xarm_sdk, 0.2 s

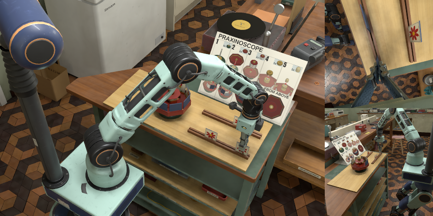R 464 -328 868, 1 0 -100, 100 -1 1, 2. Base. Camera -506 -549 1996, 61 38 -70, 53 -85 0
arm.set_servo_cartesian([463.8, -328.5, 867.8, 179.7, 0.1, 89.4])
arm.set_gripper_position(10)
base.move(0.0, 0.0, 0.0)

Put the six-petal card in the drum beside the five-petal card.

arm.set_servo_cartesian([465.2, -313.2, 901.8, 179.6, 0.2, 94.3])
arm.set_gripper_position(0)
base.move(0.0, 0.1, 0.0)
